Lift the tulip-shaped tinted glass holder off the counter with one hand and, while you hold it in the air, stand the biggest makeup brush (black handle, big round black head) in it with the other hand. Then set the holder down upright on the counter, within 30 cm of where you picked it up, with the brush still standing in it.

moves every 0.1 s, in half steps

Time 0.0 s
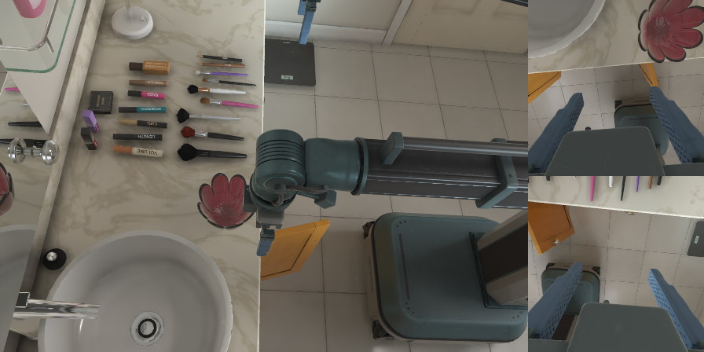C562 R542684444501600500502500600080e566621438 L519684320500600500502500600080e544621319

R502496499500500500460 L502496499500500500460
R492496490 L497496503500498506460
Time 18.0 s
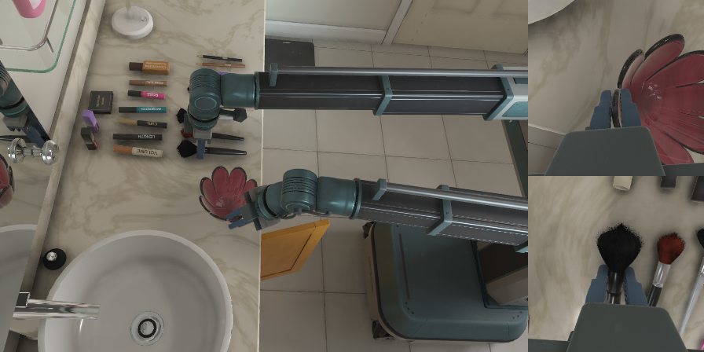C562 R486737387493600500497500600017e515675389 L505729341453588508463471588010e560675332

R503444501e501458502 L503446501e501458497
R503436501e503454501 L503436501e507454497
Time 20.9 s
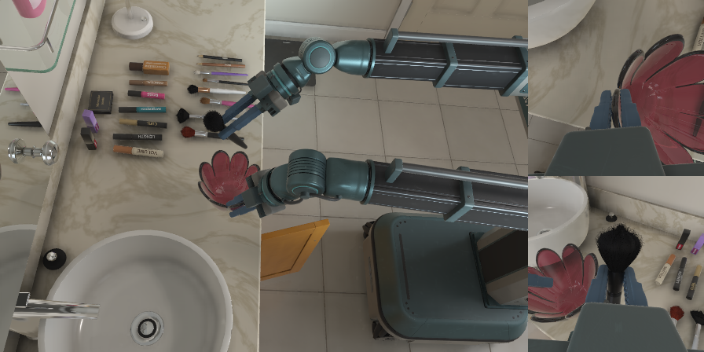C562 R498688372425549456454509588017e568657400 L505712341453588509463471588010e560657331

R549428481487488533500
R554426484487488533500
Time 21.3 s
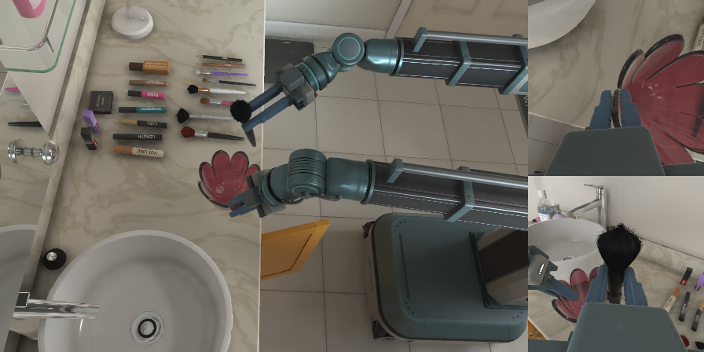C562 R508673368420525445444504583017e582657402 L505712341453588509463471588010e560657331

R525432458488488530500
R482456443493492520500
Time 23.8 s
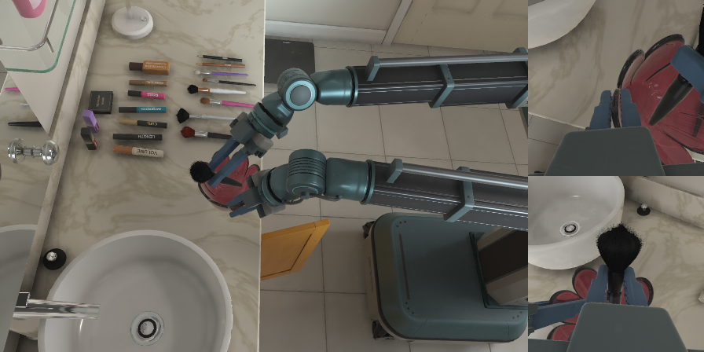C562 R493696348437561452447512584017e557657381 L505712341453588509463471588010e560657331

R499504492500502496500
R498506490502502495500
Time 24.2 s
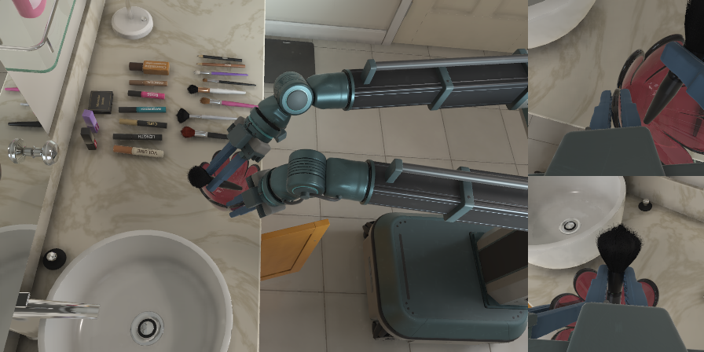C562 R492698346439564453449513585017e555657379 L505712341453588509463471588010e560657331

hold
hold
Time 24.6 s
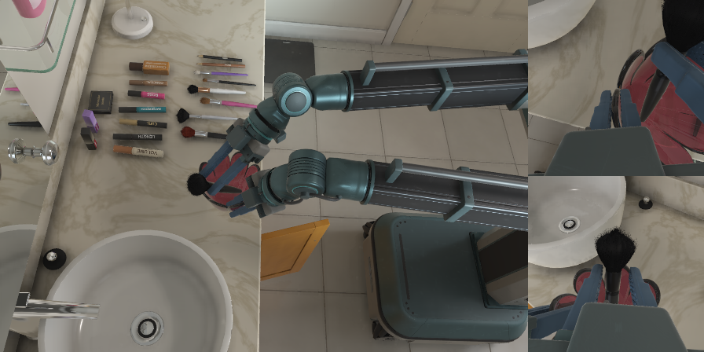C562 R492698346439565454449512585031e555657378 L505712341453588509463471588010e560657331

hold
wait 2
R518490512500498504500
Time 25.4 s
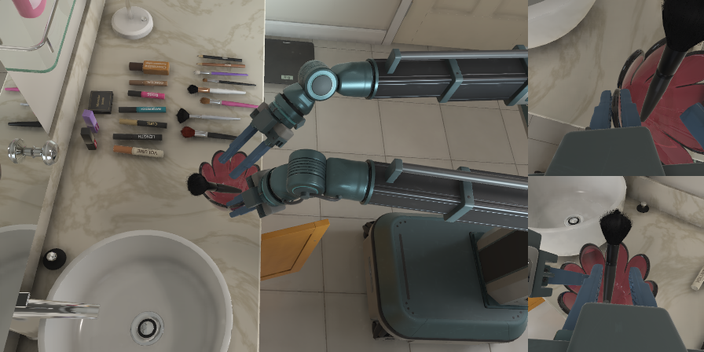C562 R504694355435558451445508583031e567657386 L505712341453588509463471588010e560657331

R568470549498494518500
R566470549498494516500
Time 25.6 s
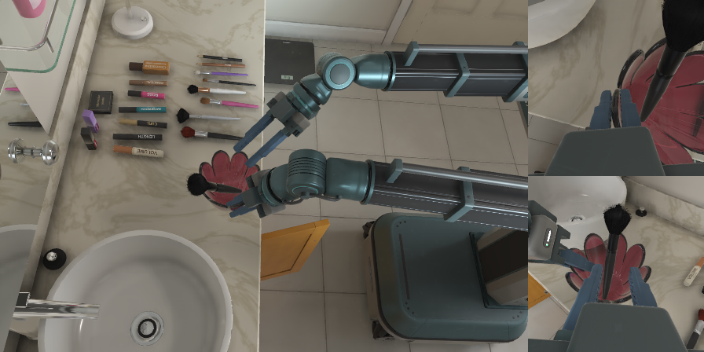C562 R511691360432553449442505582031e577657392 L505712341453588509463471588010e560657331

R564472548498494516500
R554476539499496513500
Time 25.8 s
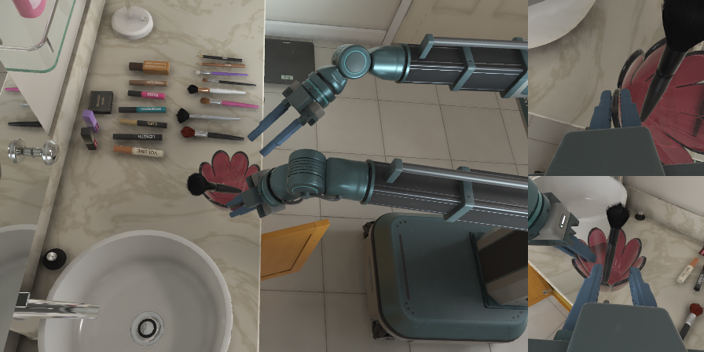C562 R518688365431549448441502580031e585657398 L505712341453588509463471588010e560657331

R539482528500496511500
R521488515
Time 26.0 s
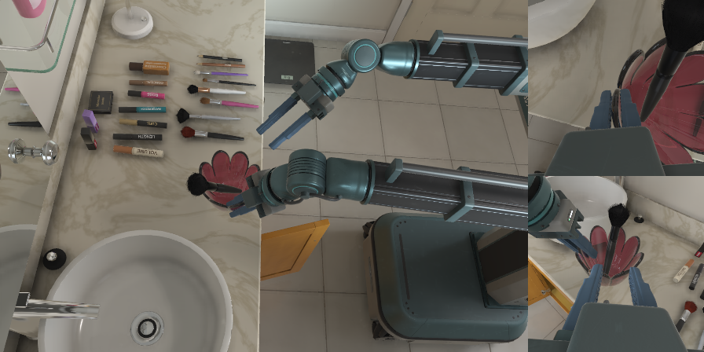C562 R521687368430547447439500580031e590657401 L505712341453588509463471588010e560657331

hold
R502496499
hold
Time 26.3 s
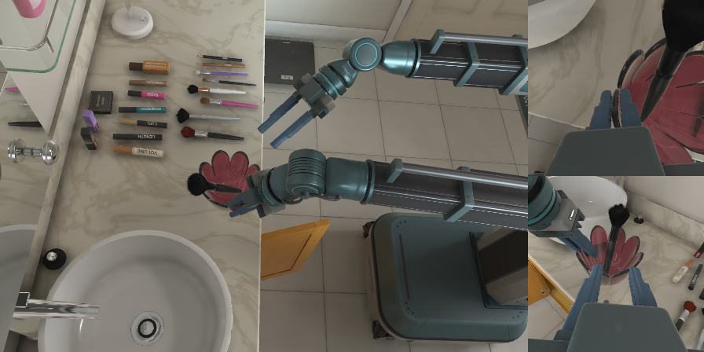C562 R521687368430547447439500580031e590657401 L505712341453588509463471588010e560657331

hold
R502506499e500510500 L502504499e502510499
R502522499e500526500 L502520499e502526499
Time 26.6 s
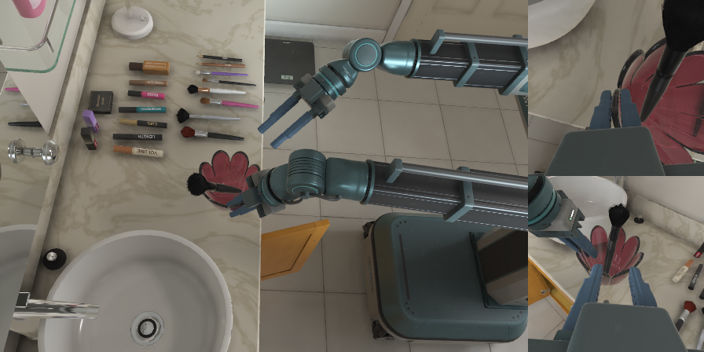C562 R521687368430547447439500580031e590658401 L505713341453588509463471588010e560658331

R502538499e497538499 L502536499e497538499
R503548501e497544499 L503546501503500501500e496544500
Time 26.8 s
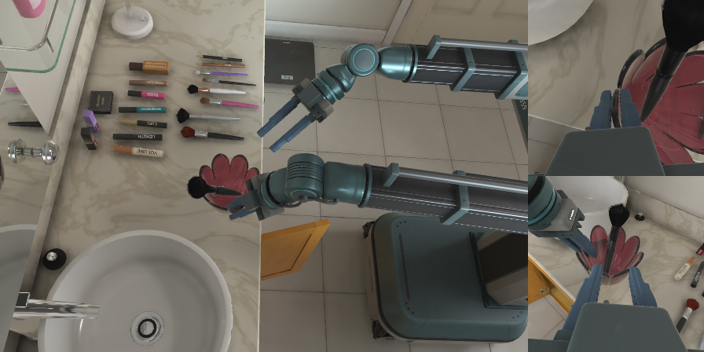C562 R521692368430547447439500580031e590662401 L505717341453588509463471588010e560662331

R503554501e497544497 L503552501e492544501
R502550499e497544499 L502548499e494544500
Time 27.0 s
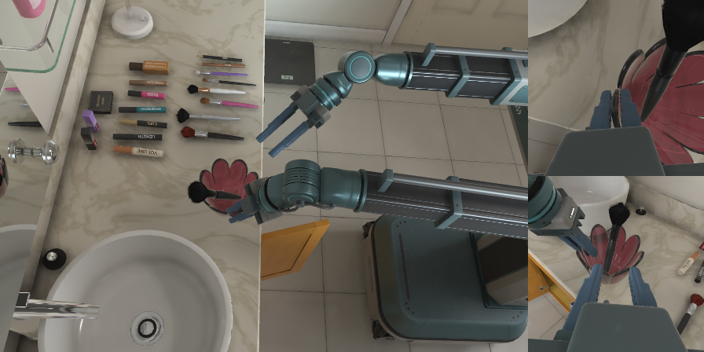C562 R521698368430548447439500580031e590667401 L505723341454588509462471588010e559667331

R502546499e497544499 L502546499e498544501
R503538501e503544501 L504540500e504544500
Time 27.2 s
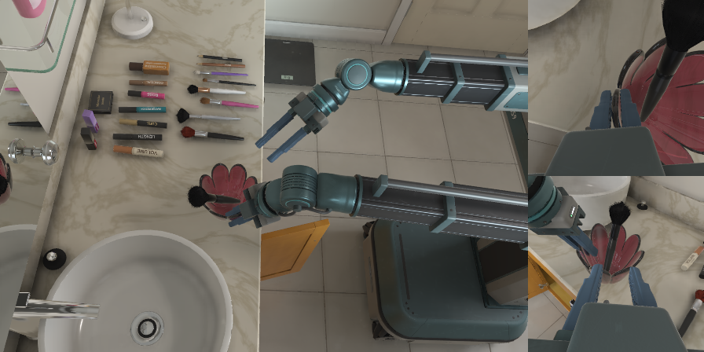C562 R521703368430548447439500580031e590672401 L505728341454588509462472588010e559672331

R503522501e503534501 L503524501e508534499
hold
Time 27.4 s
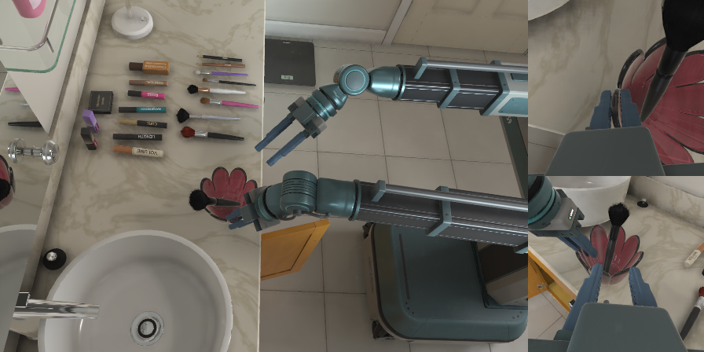C562 R521706368430547447439500580031e590676401 L505731341452587510463470588010e560676331

hold
hold
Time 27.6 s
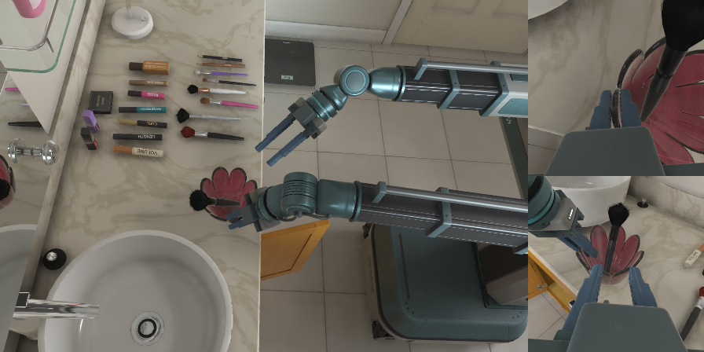C562 R521706368430547447440500580031e590676401 L505731341452587510463470588010e560676331

hold
L502498499498500501520
hold
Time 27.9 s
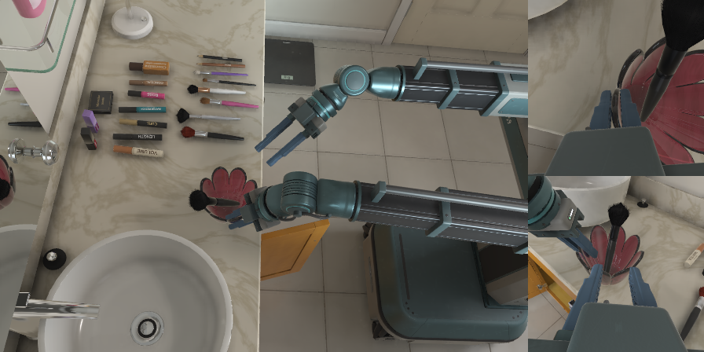C562 R521706368430547447439500580031e590676401 L505731341452587509463470588010e560676331

hold
hold
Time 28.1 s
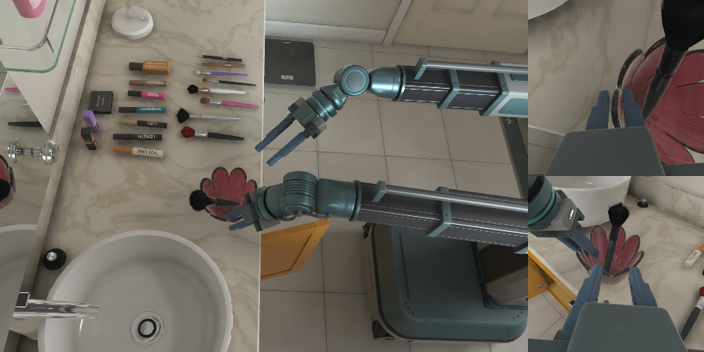C562 R521706368430547447439500580031e590676401 L505731341452587509463470588022e560676331

hold
hold
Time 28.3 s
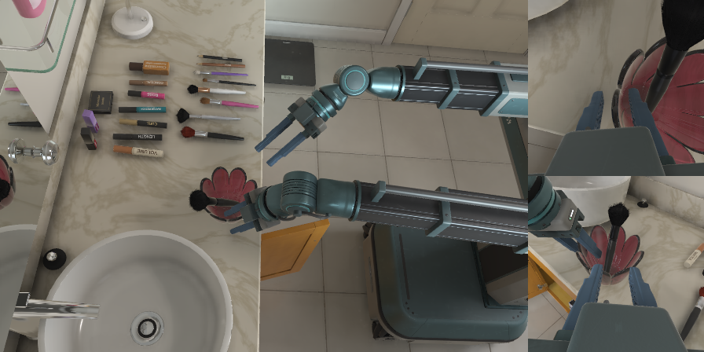C562 R521706368430547447439500580031e590676401 L505731341452587509463471588030e560676331

L502496499500500500500
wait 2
L502490499496498506500
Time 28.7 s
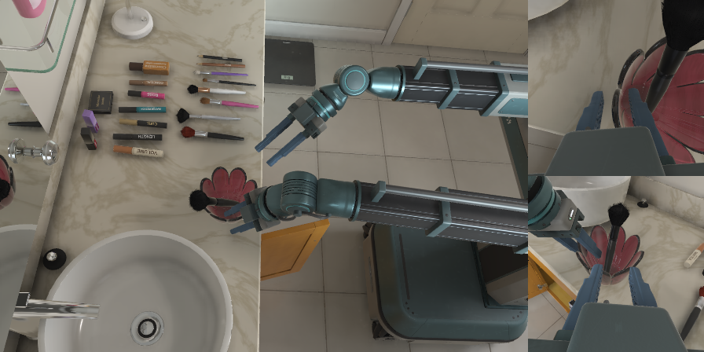C562 R521706368430547447439500580031e590676401 L505731341452587509463471588030e560676331

L503482497492496514500
L504474494491494521500
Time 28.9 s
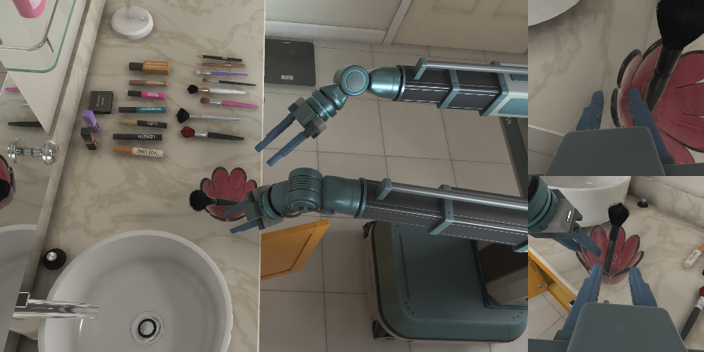C562 R521706368430547447439500580031e590676401 L505730340447584505463471588030e563676333

L505466490489490526500
L506458489487490528500
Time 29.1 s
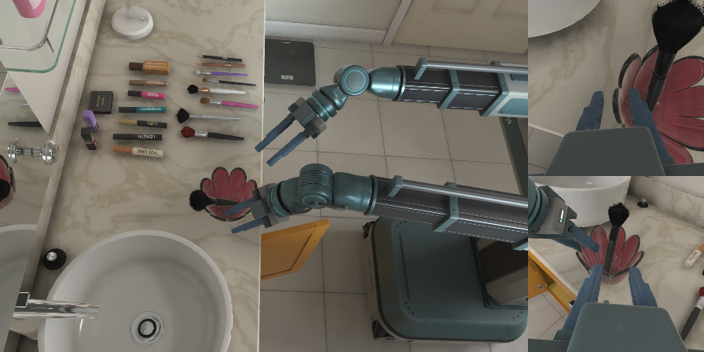C562 R521706368430547447439500580031e590676401 L505726339438579499462472588030e568676334

L508452488486490531500
L510446487487490533500
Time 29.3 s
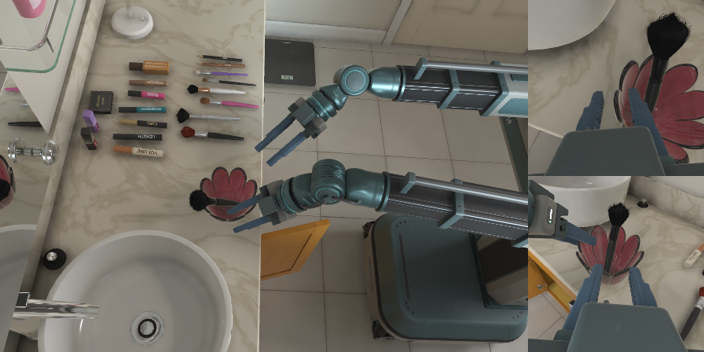C562 R521706368430547447439500580031e590676401 L506721338430571493462472588030e574676337

L515442488487490533500
L538440494487490533500
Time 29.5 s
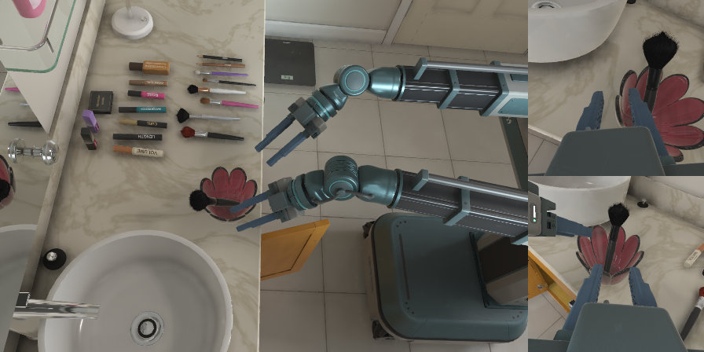C562 R521706368430547447439500580031e590676401 L508715337422561487463471588030e580676338

L565440501488492530500
L586450512490496525500
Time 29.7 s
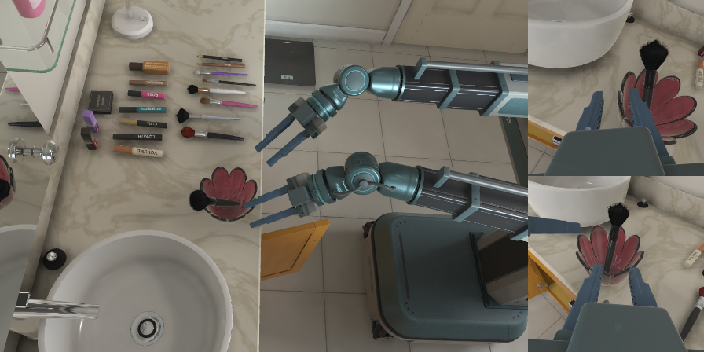C562 R521706368430547447439500580031e590676401 L516709337416552483464471588030e590676341

L593462518494498517500
L579474515496498512500
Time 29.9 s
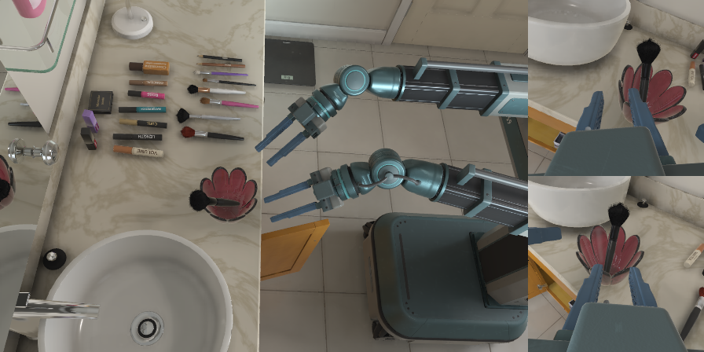C562 R521706368430547447439500580031e590676401 L526706339414547482465470589030e602676343

L557482510499500509500
L531490507500500504500
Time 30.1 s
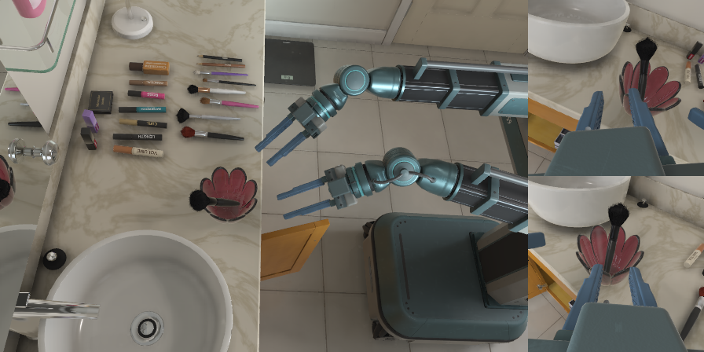C562 R521706368430547447439500580031e590676401 L531705340413545482466470589030e609676344

hold
hold
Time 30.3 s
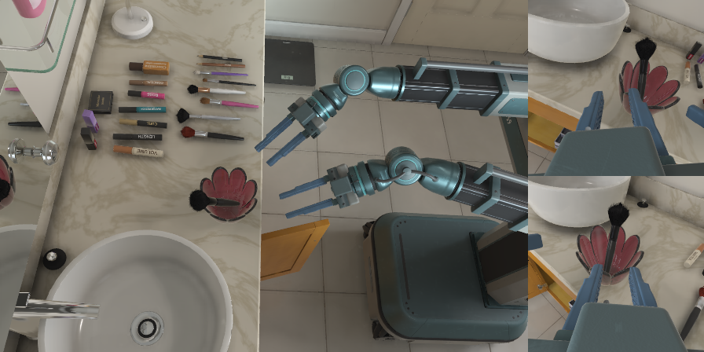C562 R521706368430547447439500580031e590676401 L531705340413545481465470589030e611676344

hold
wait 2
L504498499
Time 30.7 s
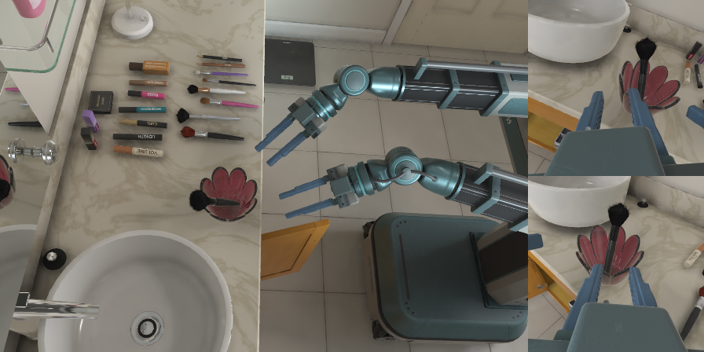C562 R521706368430547447439500580031e590676401 L531705340413545481465470589030e610676344

hold
hold
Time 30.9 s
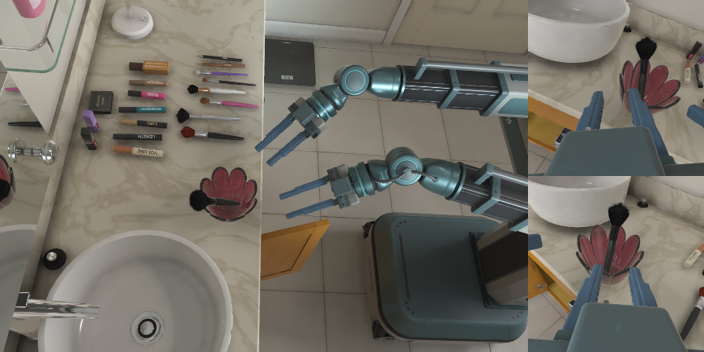C562 R521706368430547447439500580031e590676401 L532705340413545481465470589030e611676344

hold
hold
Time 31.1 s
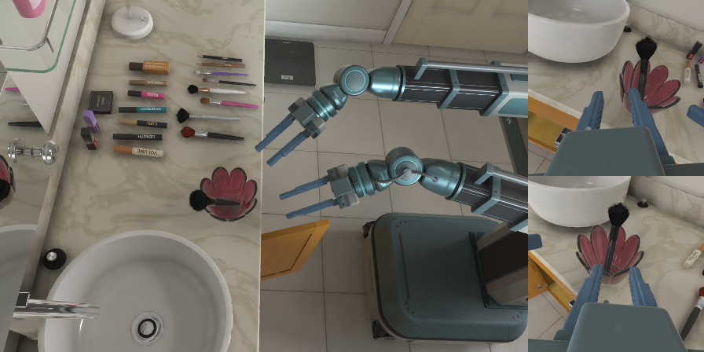C562 R521706368430547447439500580031e590676401 L532705340413545481465470589030e611676344

hold
hold
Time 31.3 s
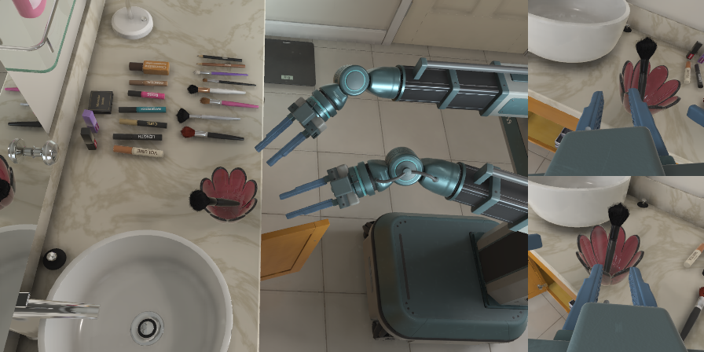C562 R521706368430547447439500580031e590676401 L532705340413545481465470589030e611676344

hold
hold
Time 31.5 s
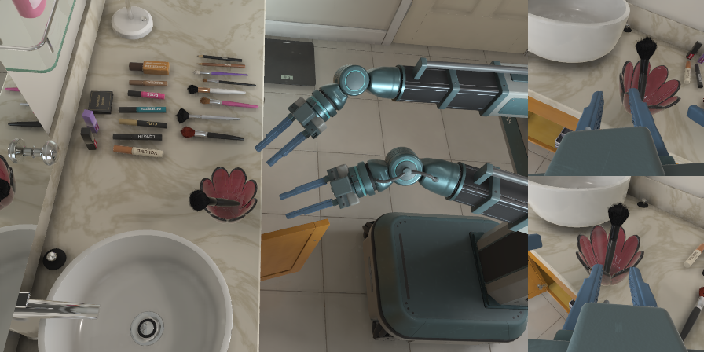C562 R521706368430547447439500580031e590676401 L532705340413545481465470589030e611676344

done
